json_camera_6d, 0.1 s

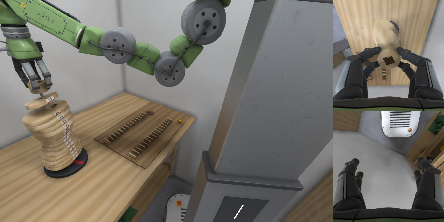R 420 29 839, -8 84 53, -100 -9 0, 126, tips 18 -74 147, 18 74 147, -18 74 147, -18 -74 147. L -444 -90 535, -7 84 53, -84 -34 43, 32, tips 19 25 146, 18 -23 146, -18 -24 146, -18 26 146. Base. Camera 637, 8 -84 -53
{"right": {"position": [0.420, 0.029, 0.839], "rotation": [-0.054, 0.527, -0.848, -0.996, -0.095, 0.005], "gripper": 0.126, "thumb": [0.018, -0.074, 0.147], "index": [0.018, 0.074, 0.147], "middle": [-0.018, 0.074, 0.147], "ring": [-0.018, -0.074, 0.147]}, "left": {"position": [-0.444, -0.090, 0.535], "rotation": [-0.543, 0.416, -0.729, -0.836, -0.344, 0.427], "gripper": 0.032, "thumb": [0.019, 0.025, 0.146], "index": [0.018, -0.023, 0.146], "middle": [-0.018, -0.024, 0.146], "ring": [-0.018, 0.026, 0.146]}, "base": [0.000, 0.000, 0.000]}

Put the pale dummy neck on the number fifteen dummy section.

{"right": {"position": [0.420, 0.029, 0.839], "rotation": [-0.054, 0.527, -0.848, -0.995, -0.095, 0.005], "gripper": 0.126, "thumb": [0.018, -0.074, 0.147], "index": [0.018, 0.074, 0.147], "middle": [-0.018, 0.074, 0.147], "ring": [-0.018, -0.074, 0.147]}, "left": {"position": [-0.445, -0.086, 0.538], "rotation": [-0.550, 0.406, -0.730, -0.831, -0.346, 0.435], "gripper": 0.018, "thumb": [0.018, 0.004, 0.138], "index": [0.018, 0.006, 0.133], "middle": [-0.018, 0.006, 0.133], "ring": [-0.018, -0.005, 0.133]}, "base": [0.000, 0.000, 0.000]}
